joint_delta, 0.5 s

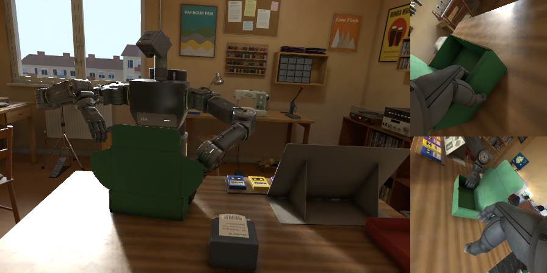R joints 80 60 -67 125 87 -68 10, 450 -143 205, 0 0 -100, 58 81 0, 60, tips 13 3 104, 17 75 106, 3 76 105, -11 77 102, -23 78 91. L joints 77 46 -90 74 114 -70 -85, 548 220 29, 8 11 -99, 25 96 13, 5, tips 13 -31 104, 16 -50 105, 3 -48 104, -11 -46 102, -23 -49 91. Torso joints 650. Base. Camera 1424 346 494, -96 -8 -25, -10 99 6

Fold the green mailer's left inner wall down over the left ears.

R498502499501499502500501t500500500i500499500m500499500r500500500l500499500 L556569514575554523661510t500508499i500494500m500493500r501491500l500493500 T501 B500500500
